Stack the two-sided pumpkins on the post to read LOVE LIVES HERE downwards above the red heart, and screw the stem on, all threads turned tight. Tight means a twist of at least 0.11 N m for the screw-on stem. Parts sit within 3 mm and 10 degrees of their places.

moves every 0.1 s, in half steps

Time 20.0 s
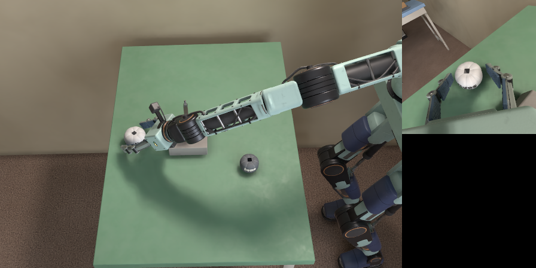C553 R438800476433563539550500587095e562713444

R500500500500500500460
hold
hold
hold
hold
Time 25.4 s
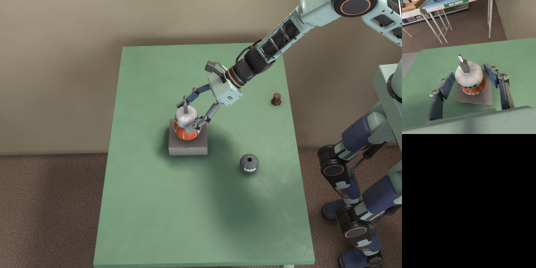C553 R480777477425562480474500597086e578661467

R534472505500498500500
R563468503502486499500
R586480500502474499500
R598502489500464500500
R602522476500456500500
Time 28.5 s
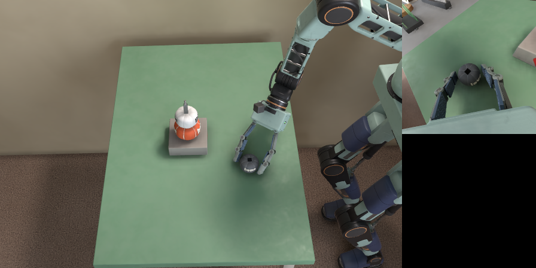C553 R527801450458568440418500557064e571670470

hold
hold
hold
hold
hold
R498476501e517478493
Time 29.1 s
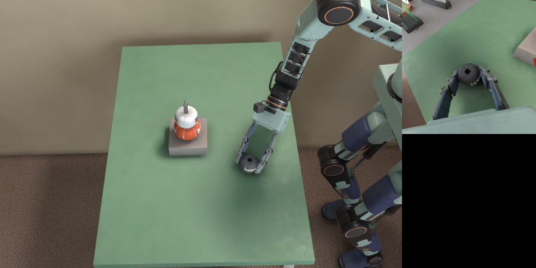C553 R527801450458568440418500557054e571670470

R495448503502502499500
R485418506502510499500
R472398510500520500500
R455394517499536498500
R442402523498550496500
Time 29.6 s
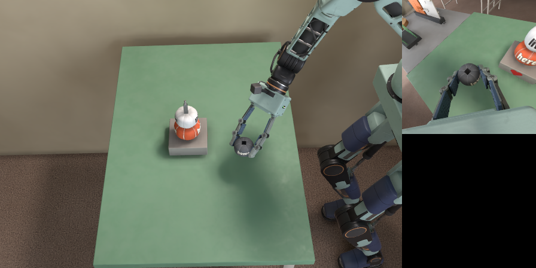C553 R522782452452569445425500566054e588651470

R433416528498558496500
R428426531501560497500
R429434533501560497500
R432444533502560499500
R438454532502558499500e522496452
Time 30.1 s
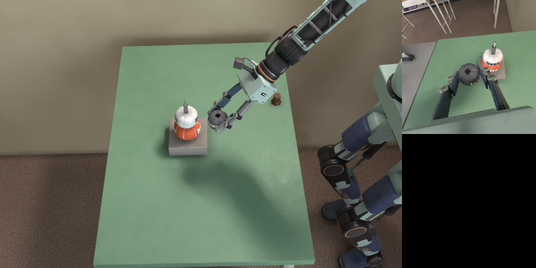C553 R502759462432571481476502597054e604641467

R446462530503556501500e514508432
R453468531504556503500e510522407
R458474531504558503500
R459476530505560504500
R461478529505558504500
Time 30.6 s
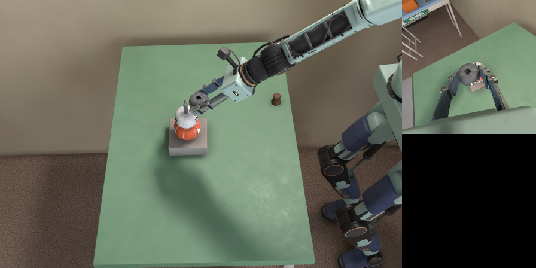C553 R490751470432570521530501595054e606648444

R464484526505552504500
R466490525504544503500
R468496521504528503500
R473500518501514502500
R483500511
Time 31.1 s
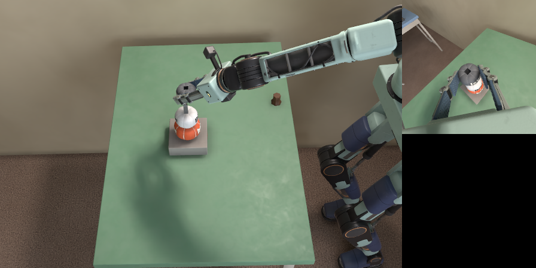C553 R481748476442568544560500580054e599660431

hold
hold
hold
R501500502
hold
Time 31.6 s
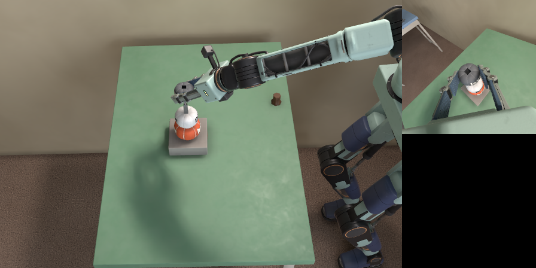C553 R481748476442568544560500580054e599660432

hold
hold
R499514498501500502500
R497530499
R497536499503500501500
R500532500
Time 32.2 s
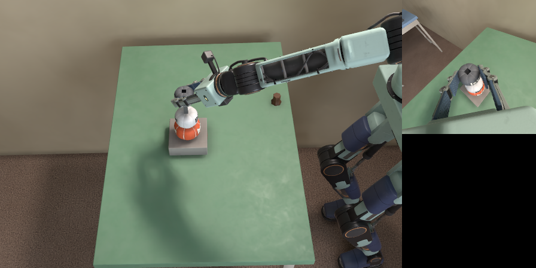C553 R480752476441568544560500580054e597664429

R502530499
R502534499
R500538500
R500542500
R501532502
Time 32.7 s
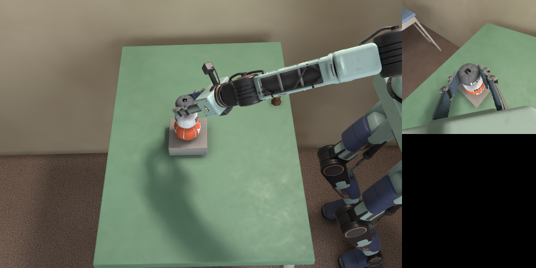C553 R480763476441567545560499580054e594670426

R501520502
R501510502
hold
hold
R501504502499500498520
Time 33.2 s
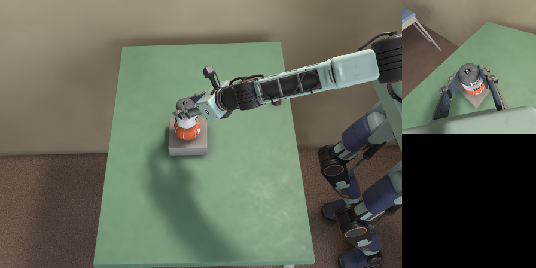C553 R480765476441567545560500580054e594672425

hold
hold
R499498498
hold
hold
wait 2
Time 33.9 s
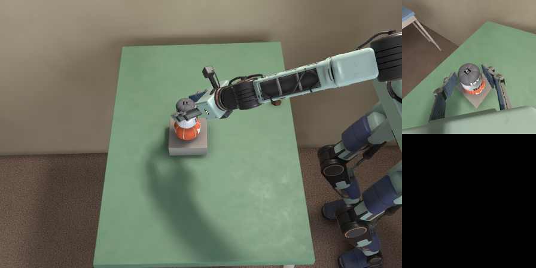C553 R480766476441567544560500580074e594671425

R515484494
R533468490499498498500
R566464493492496489500
R591474506483492475500
R604496522476490467500
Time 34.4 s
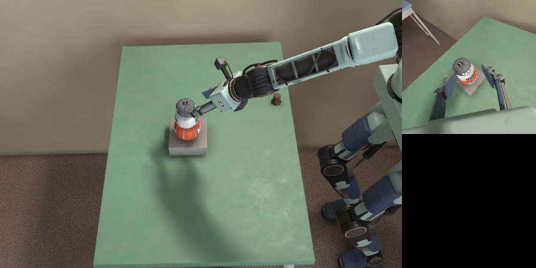C553 R494759475446575538557500582074e602656434

R607514537474490464500
R604526543477490465500
R601530551479490468500
R599534556482488469500
R595536561484488470500
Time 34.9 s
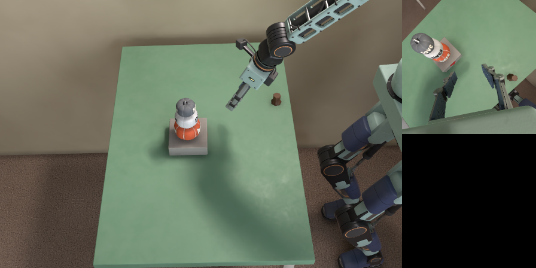C553 R522766487469594517549501587074e607640467

R591538566486488473500
R585538568488486472500
R584540574490486472500
R580544571490486472500
R568544561492488477500
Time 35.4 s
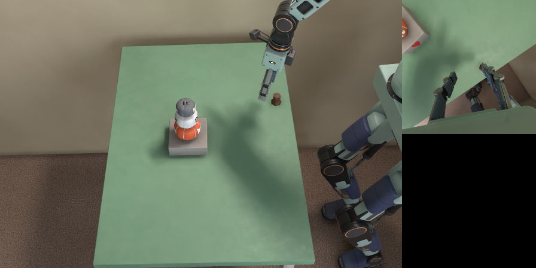C553 R545777506492600503537500593074e604640484

R550542548493492483500
R532536531497496490500
R515528517
R505516506
hold
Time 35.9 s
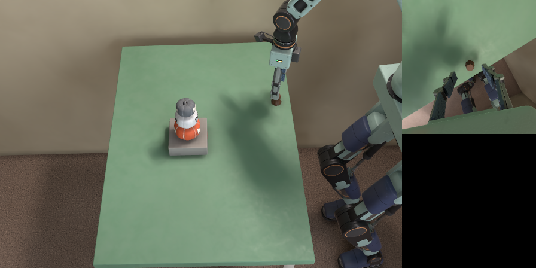C553 R553786513500600500533500594074e598644490

hold
hold
hold
R501520502500500500488
R502540504
R502550504
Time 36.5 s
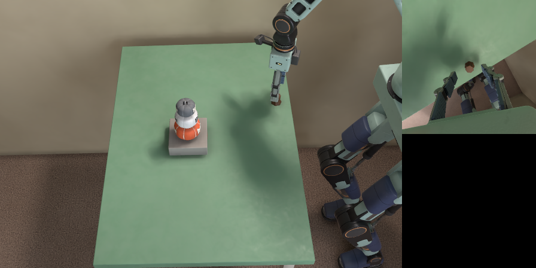C553 R553790514500600500534500594068e595646491

R502550504
R503542501
R500530500
R500514500
R500504500
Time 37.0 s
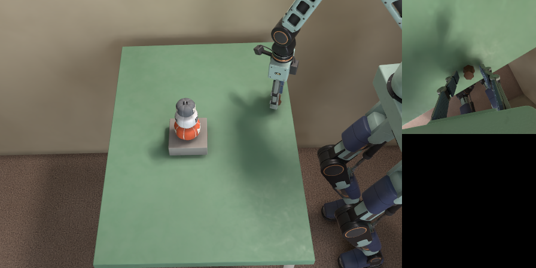C553 R554800514500600500534500594062e588651494

hold
hold
R500500500500500500460
R500500500500500500460
R500500500500500500460
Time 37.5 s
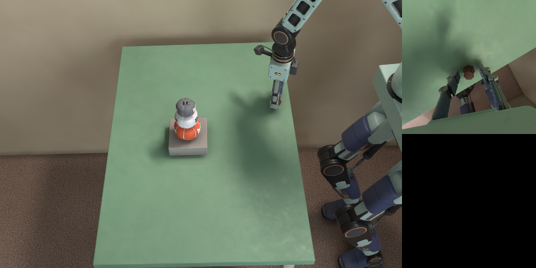C553 R554800514500600500534500594051e589651494

R500500500500500500461
hold
hold
hold
hold
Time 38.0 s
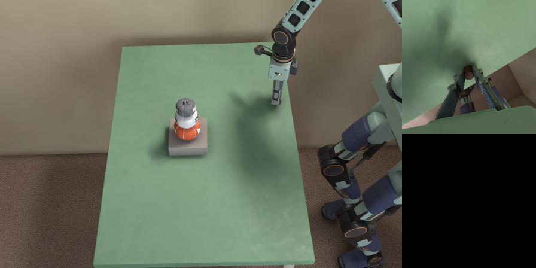C553 R554800514500600500534500594024e589651494

R497474499
R490446498500498500500
R470422491500486500500
R449412479499472498500
R426416471499458498500
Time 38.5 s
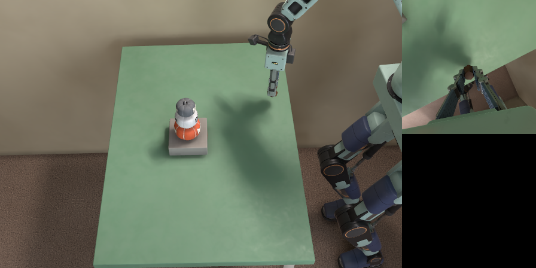C553 R549787513500600500527500596024e597645490

R411428463499448498500
R401440457498444496500
R397446454497444499500
R398448452498446501500
R402446450498450501500
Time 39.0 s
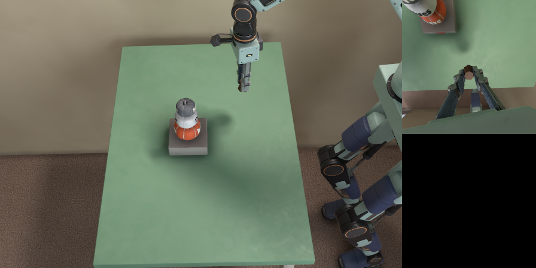C553 R521767501502600499473502596024e592648487

R403442449498450501500
R404440446499448503500
R410438443500448504500
R413436442500446504500
R415438445500446504500
